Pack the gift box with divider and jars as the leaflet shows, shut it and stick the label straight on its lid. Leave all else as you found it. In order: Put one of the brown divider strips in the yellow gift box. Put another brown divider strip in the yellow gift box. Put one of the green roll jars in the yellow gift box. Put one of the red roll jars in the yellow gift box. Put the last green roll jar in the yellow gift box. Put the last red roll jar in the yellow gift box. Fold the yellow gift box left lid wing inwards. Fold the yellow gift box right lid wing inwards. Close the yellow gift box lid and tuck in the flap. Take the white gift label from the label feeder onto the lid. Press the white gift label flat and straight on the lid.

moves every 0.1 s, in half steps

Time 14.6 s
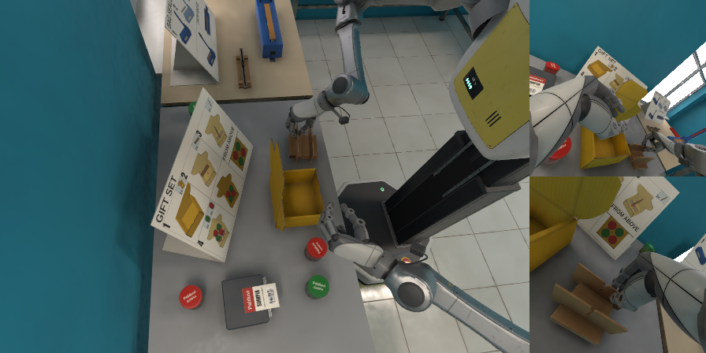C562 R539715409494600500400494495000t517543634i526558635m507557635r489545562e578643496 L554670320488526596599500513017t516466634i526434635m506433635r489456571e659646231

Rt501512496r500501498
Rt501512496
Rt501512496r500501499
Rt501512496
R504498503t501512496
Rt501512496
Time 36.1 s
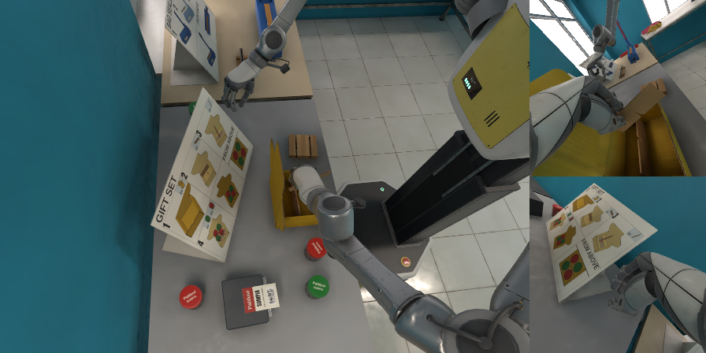C562 R485697422484598485420478445016t516534634i526566635m507566635r489543571e564606497 L536694348491596526535527410000t517457634i526442635m507442635r489454560e587614245

R443512527536494515500e444448436 L487500502474524519500t497487496
R442512527538494516500e443458429 L488500500474524519500t497487496
R436512524538494516500e446466424 L487500502474524519500t497488495
R434514521538494516500 L487502502476524518500t497488495m500505497
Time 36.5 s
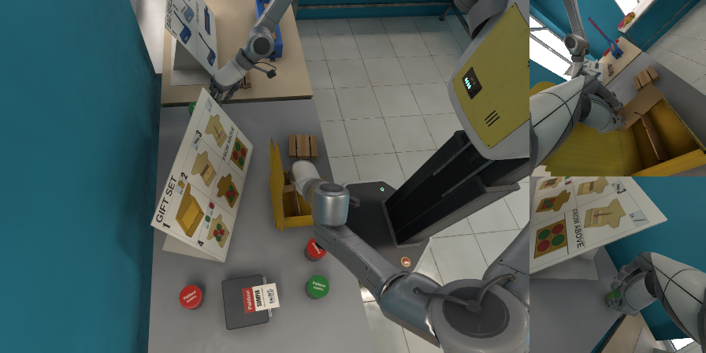C562 R472700429474596508424485436016t516534634i526566635m507566635r489543571e554597485 L533694348480597510516514402000t517456634i526442635m507442635r489454560e577602252

R429514516538494516500 L483502503476522516500t497488495
R425514507538496516500 L485500501481516513500t497488496
R421516496535496517500 Lt497487496
R431512486530496514500 L500498498t497487496
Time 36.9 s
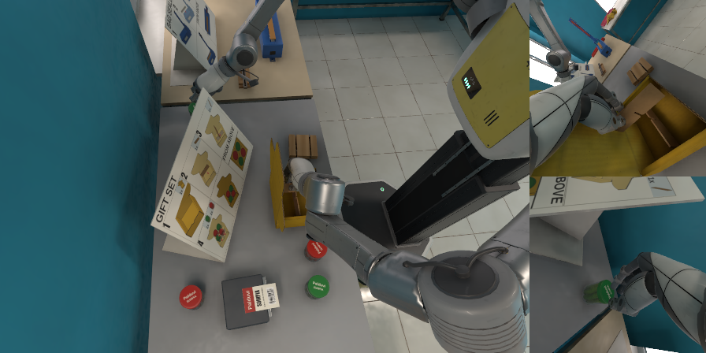C562 R455703432463588530428493431016t516534634i526566635m507566635r489543571e544596468 L530695348474596503506504400000t517456634i526442635m507442634r489454560e571594259

R453510482522496511500 Lt497487495
R475504485513498507500e486526456 Lt497488495
R493504493505500503500e495524483 Lt497488495
Lt497488496
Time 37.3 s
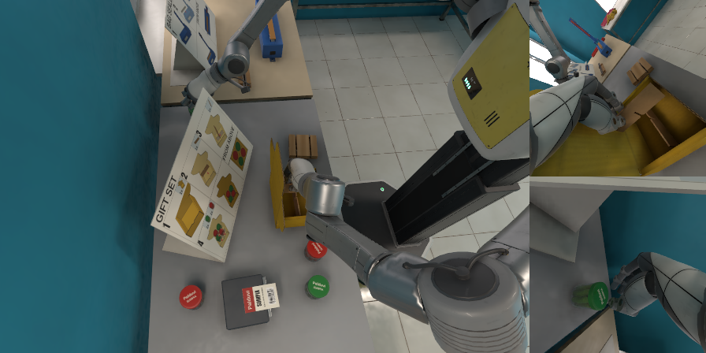C562 R449704430459584536429496429016t516534634i526566635m507566635r489543571e541599459 L530695348474597503506504400000t517456634i526442635m507442634r489454560e571594259

Lt497488496
R504500499 Lt497488496
Lt497488495
Lt497488495
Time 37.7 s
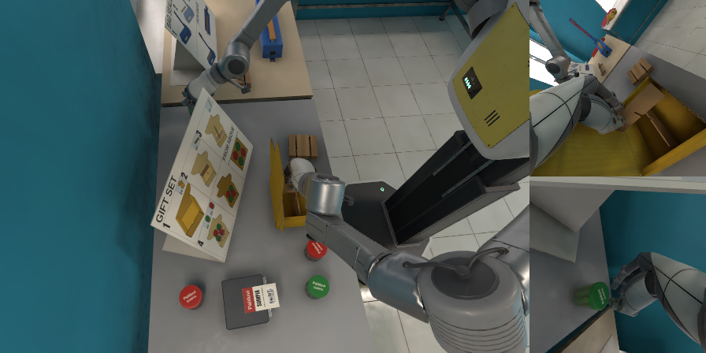C562 R449704430459584536429496429016t516534634i526566635m507566635r489543571e541600459 L530695348474597503506504400000t517456634i526442635m507442634r489454560e571594259

R506498499 Lt497488495
Lt497488496m499505498
R504496499 Lt497488496
Lt497488496
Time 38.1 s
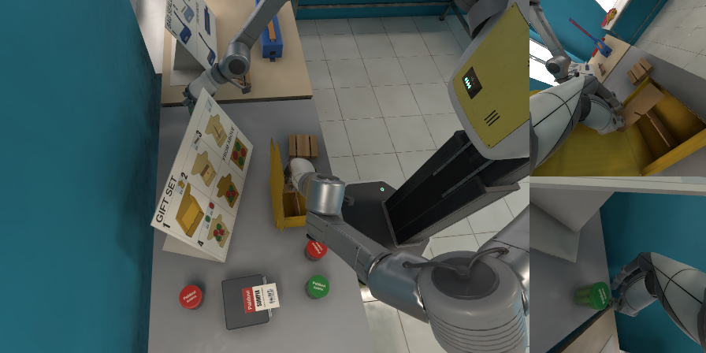C562 R450704430459584536429496430016t516534634i526566635m507566635r489543571e541599459 L530695348474597503506504400000t517457634i526442635m506442635r489454560e571594259

Lt497487496
R502498498 Lt497487496
Rt499496501i500507502m500497498 Lt497488495
Rt497482503i498522504m499485485 Lt497488495
Rt495467501i497534501m499479464 Lt496488495
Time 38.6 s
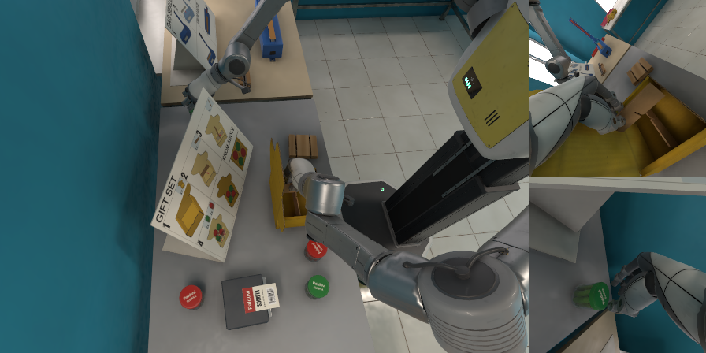C562 R450704429459584536429496430030t514522637i525583639m506555624r489543571e541599459 L530695348474597503506504400000t517457634i526442635m506442635r489454560e571594259

Rt494463498i494534497m500488457 Lt496488496
Rt496474496i494523496m501498467 Lt496488496
Ri494511497m501501483 Lt496488496
Rm501500493 Lt496488496
